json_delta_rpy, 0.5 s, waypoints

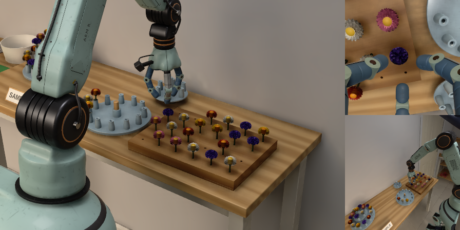R 428 39 968, 0 0 -100, 69 72 0, 40, tips 0 -28 147, 24 14 147, -24 14 147. Base. Camera -748 -852 1713, 70 52 -48, 59 -81 -1

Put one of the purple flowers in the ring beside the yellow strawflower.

{"arm": {"position": {"x": 4.2, "y": -7.0, "z": -15.3}, "rotation": {"roll": 0.0, "pitch": 0.1, "yaw": 0.3}, "thumb": {"thumb_x": 0.0, "thumb_y": 0.7, "thumb_z": 0.1}, "index": {"index_x": -0.1, "index_y": 0.0, "index_z": 0.1}, "middle": {"middle_x": 0.1, "middle_y": 0.5, "middle_z": 0.1}}, "base": {"forward": 0.1, "left": 0.0, "turn_left": 0.0}}
